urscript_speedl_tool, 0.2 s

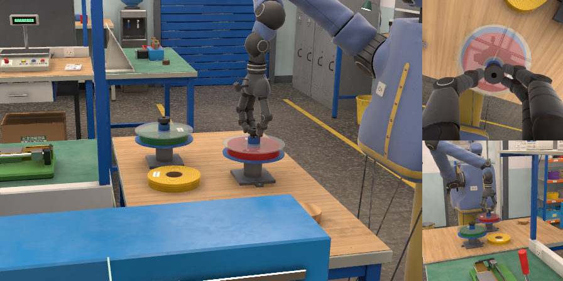R 146 504 1752, 0 100 0, -50 0 86, 34, tips 0 -28 176, 15 28 178, -15 28 178. Camera 676, 0 30 95, 100 -1 0

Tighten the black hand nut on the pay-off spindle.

speedl(in_tool([0.001, 0.002, 0.001, -0.01, 0.00, 1.80]), a=5)
rq_move(223)
set_thumb([0.000, 0.000, 0.000])
set_index([0.000, 0.000, 0.000])
set_middle([0.000, 0.000, 0.000])
